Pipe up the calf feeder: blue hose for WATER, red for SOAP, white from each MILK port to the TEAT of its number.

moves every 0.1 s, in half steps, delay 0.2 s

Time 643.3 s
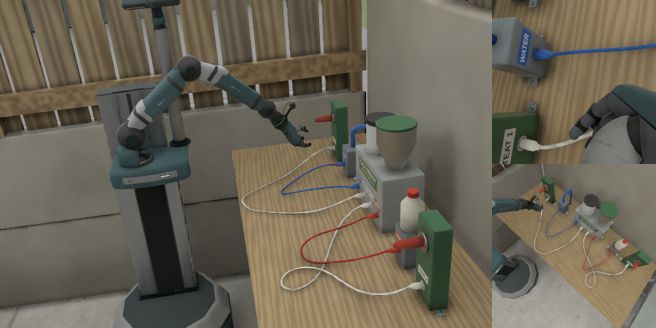C524 R541703750566538565515578439032t515515625i515579626m506544575e432608719

R461488488480474481500t500489500i500511500
R460488486478474482500t500495500i500505500
R460488486478476482500t500488500i500512500
R461490488478476482500t500493500i500506500
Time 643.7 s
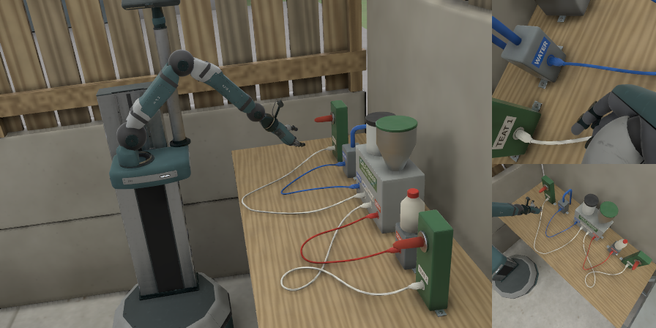C524 R532700748558541571537564433045t515506625i515589626m506544575e426602716

R460490491476478483500t501488499i501511499
R460488491476478483500
R461488488475478481500t501490498i501510498
R461490488475480481500
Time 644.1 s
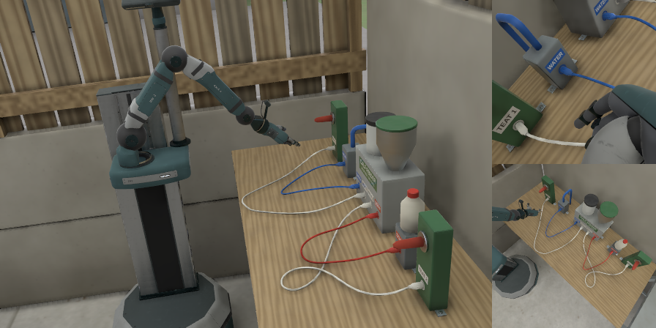C524 R522698745551547572559542431064t515493624i515601625m506544575e421597715

R460488491476480483500
R460488491474480484500
R460488491473480482500
R460488491473482482500
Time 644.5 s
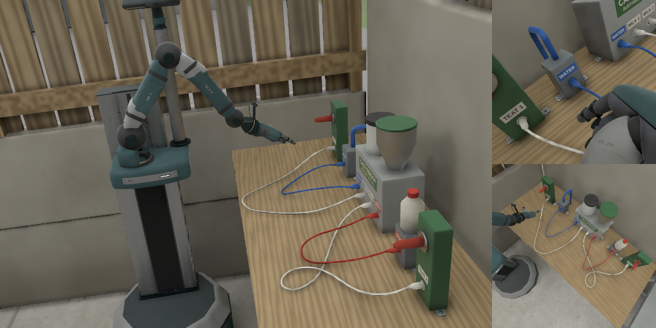C524 R514696742547554570572523434072t516488623i516606624m506544575e415593713

R462490492474482484500
R465490493474484484500
R468490494480486486500
R473492495483490488500
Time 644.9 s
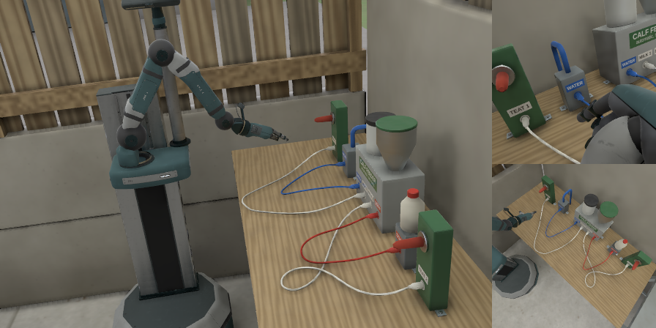C524 R505694739546562564582498443072t516488623i516606624m506544575e410590711

R484496499490494494500
hold
hold
R500500500500500500500
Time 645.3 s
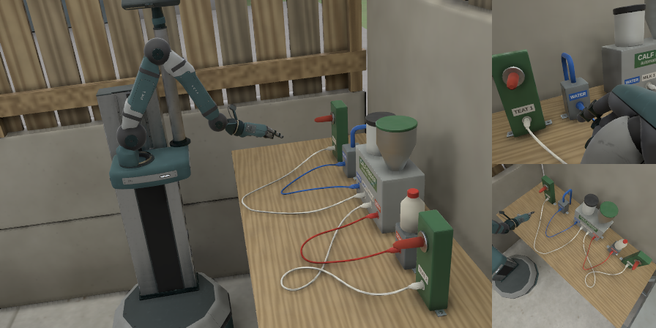C524 R502693739546564562584491447072t516488623i516606624m506544575e408589711

hold
hold
hold
hold
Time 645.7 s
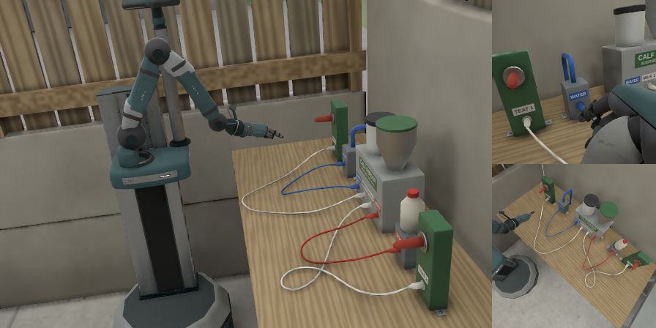C524 R502693739546564562584491447072t516488623i516606624m506544575e408589711

hold
hold
hold
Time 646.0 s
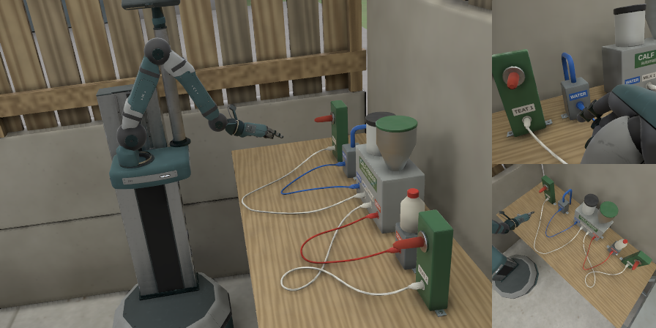C524 R502693739546564562584491447072t516488623i516606624m506544575e408589711

hold
hold
hold
hold
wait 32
done
